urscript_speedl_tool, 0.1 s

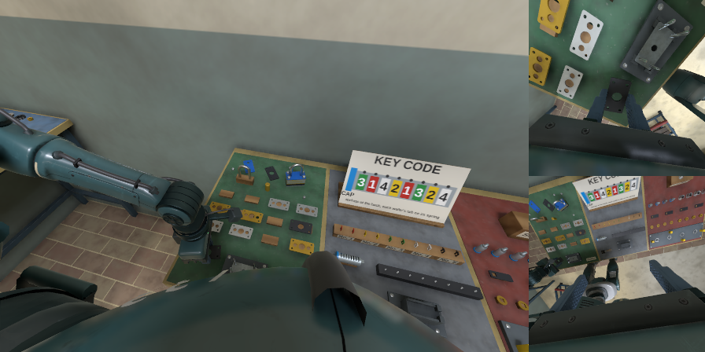R 312 39 159, 0 100 0, 97 0 -24, 110. L -141 508 209, 0 100 1, 5 1 -100, 33. Base. Head 14 48. Camera 1411, 0 74 67, 100 0 0

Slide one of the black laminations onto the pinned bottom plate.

speedl(in_tool([0.000, 0.000, 0.000, 0.00, 0.00, 0.00]), a=5) # right
rq_move(0) # right
speedl(in_tool([0.146, 0.055, -0.094, 0.01, 0.03, 0.55]), a=5) # left
rq_move(255) # left
set_base([0.000, 0.000, 0.00])
set_head([0.00, 0.00])
